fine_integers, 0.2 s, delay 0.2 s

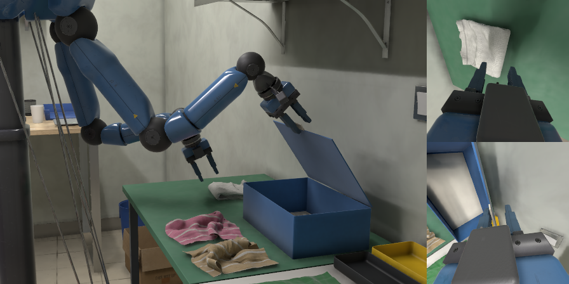R 663 -419 1118, 69 1 -72, 72 1 69, 32. L 535 27 880, 42 -5 -91, -90 11 -42, 49. Base. Camera -39 -1748 1334, 31 93 -18, 95 -32 0
66252,-41917,111766,17679,17857,7168,3234,53534,2682,87994,-18669,21079,-4667,4925,0,0,0

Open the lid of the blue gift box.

71344,-41850,113992,18207,18379,6568,3228,53524,2684,88004,-18669,21081,-4670,4925,-2,12,1
